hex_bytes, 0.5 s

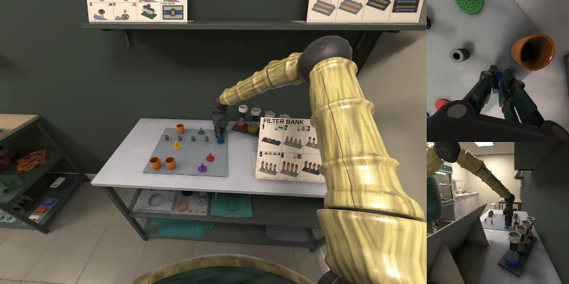R 40 600 771, 0 100 0, 93 0 36, 16. Base. Head -13 40. Camera 644, 0 64 76, 100 0 0

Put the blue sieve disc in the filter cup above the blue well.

7F084370C800800800FFF800800800800800
